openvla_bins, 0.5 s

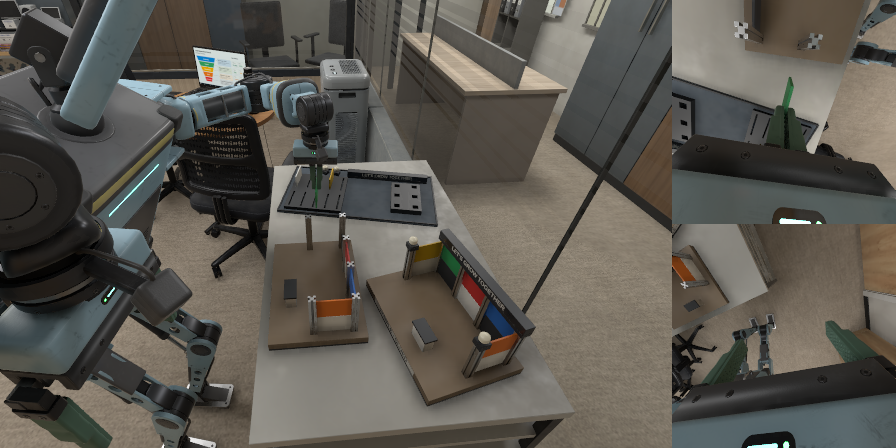R -187 130 320, 0 77 64, -9 64 -77, 110. L -53 -110 950, -1 78 63, -100 -2 0, 3. Base. Camera 699, 1 -77 -63

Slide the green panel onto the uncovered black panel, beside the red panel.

128 128 128 128 128 128 255 171 159 60 129 118 119 0 128 128 128
